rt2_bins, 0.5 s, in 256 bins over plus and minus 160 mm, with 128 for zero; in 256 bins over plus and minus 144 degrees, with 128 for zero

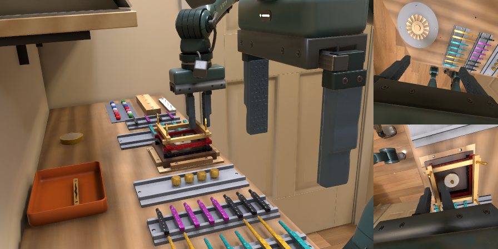R 467 -263 68, 0 0 -100, 100 2 0, 22. L 533 207 201, 0 0 -100, 0 -100 0, 110. Base. Camera 695 470 322, -25 -91 -32, -96 28 -6

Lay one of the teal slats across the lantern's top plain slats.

0 122 76 165 128 128 128 205 128 128 128 128 128 128 0 128 128 128
